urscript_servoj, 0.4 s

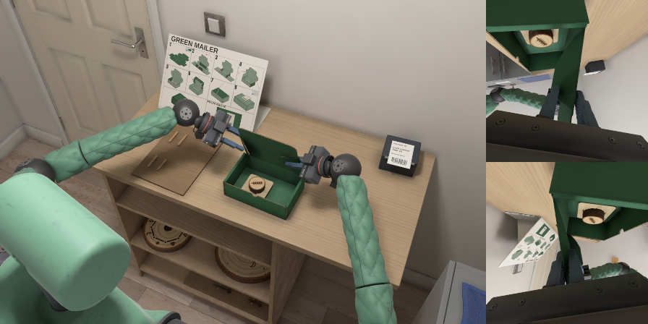R joints 40 34 -35 94 94 -64 -74, 858 -108 1032, 18 87 -46, -93 0 -37, 8. L joints 52 40 -54 97 101 -50 -68, 846 57 1062, 19 -87 -46, 93 0 37, 29. Torso joints 778. Base. Camera -116 -422 2172, 60 30 -75, 43 -90 -2
servoj([0.6977, 0.5890, -0.6058, 1.6424, 1.6402, -1.1095, -1.2855]) # right
rq_move(236) # right
servoj([0.9152, 0.6963, -0.9462, 1.7002, 1.7595, -0.8700, -1.1875]) # left
rq_move(187) # left
set_torso([0.778])
set_base([0.000, 0.000, 0.0000])

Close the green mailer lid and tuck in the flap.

servoj([0.6859, 0.5903, -0.6009, 1.6524, 1.6303, -1.0924, -1.3113]) # right
rq_move(255) # right
servoj([1.0219, 0.8004, -0.9837, 1.7840, 1.6806, -0.9572, -1.0162]) # left
rq_move(178) # left
set_base([0.000, 0.000, -0.0009])
